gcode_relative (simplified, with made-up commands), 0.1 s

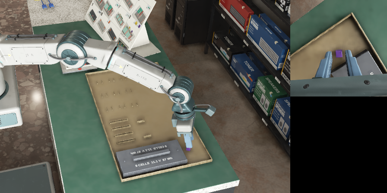R 706 -404 48, 20 -10 -97, -48 -88 0, 26. Base. Camera 219 -1300 1105, 25 71 -65, 95 -30 4

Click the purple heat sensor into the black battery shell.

G91 G1 X-0.7 Y0.5 Z-5.1 A0.0 B0.0 C-0.5 S25.7
